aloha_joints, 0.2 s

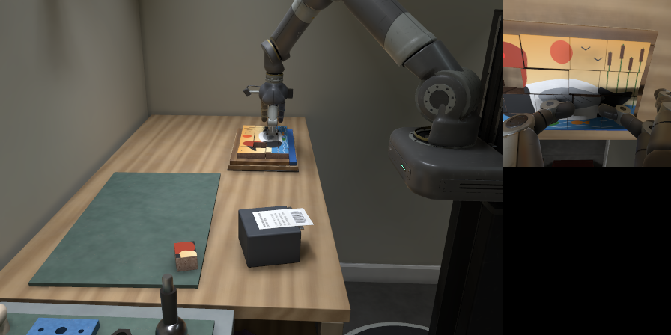R joints 37 44 -19 88 1 57 13, 464 -481 60, 2 -4 -100, 0 -100 4, 37, tips 0 -32 158, 30 116 163, 0 28 160, -30 116 163. Torso joints 765. Base. Camera 457 1046 527, 5 -93 -37, -100 -5 0
[0.643, 0.767, -0.328, 1.528, 0.024, 0.995, 0.235, 0.24, 0.000, -0.032, 0.158, 0.030, 0.116, 0.163, 0.000, 0.028, 0.160, -0.030, 0.116, 0.163, 0.765, 0.000, 0.000, 0.000]

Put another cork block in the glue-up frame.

[0.642, 0.770, -0.327, 1.530, 0.027, 0.990, 0.236, 0.22, 0.000, -0.031, 0.157, 0.030, 0.116, 0.164, 0.000, 0.027, 0.159, -0.030, 0.116, 0.164, 0.765, 0.000, 0.000, 0.000]
